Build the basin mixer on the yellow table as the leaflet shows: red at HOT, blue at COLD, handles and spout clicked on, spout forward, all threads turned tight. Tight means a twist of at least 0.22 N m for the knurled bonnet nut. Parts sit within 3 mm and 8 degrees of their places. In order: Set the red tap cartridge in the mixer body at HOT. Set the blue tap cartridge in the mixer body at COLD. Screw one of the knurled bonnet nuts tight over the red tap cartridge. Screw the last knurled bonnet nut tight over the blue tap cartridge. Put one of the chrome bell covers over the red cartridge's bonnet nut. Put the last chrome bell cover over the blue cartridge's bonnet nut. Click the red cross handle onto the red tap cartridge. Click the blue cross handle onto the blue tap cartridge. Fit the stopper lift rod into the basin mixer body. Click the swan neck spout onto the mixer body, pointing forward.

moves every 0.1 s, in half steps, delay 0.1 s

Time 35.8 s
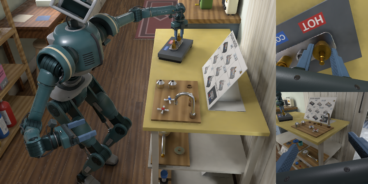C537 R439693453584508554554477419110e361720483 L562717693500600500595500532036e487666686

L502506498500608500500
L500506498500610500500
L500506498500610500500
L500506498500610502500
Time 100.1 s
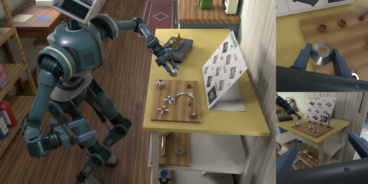C537 R439693453584508554554477419110e361721483 L543716591558571459443500418045e488677684

L523460605500476500500
L523462605500476500500
L523464605500474500500e443386527
L522466607500474500500e440400516
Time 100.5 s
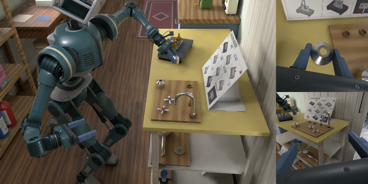C537 R439693453584508554554477419110e361721483 L549707615565571472461500408045e477652692

L522468609500474500500e440412508
L522470611500474500500e443422502
L522474609502474500500e450436497
L522476609502476498500
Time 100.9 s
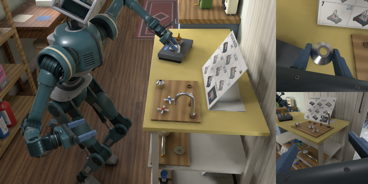C537 R439693453584508554554477419110e361721483 L553701638569571485479500402045e465635693

L522480611502476500500
L522480611500474500500
L522484611500474500500
L521488613500474500500e485474491
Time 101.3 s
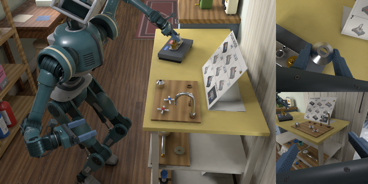C537 R439693453584508554554477419110e361721483 L558698662571571498497500400045e458628692

L521492613500474500500
L520496611502476500500
L518502607502476500500
L516506598500478500500
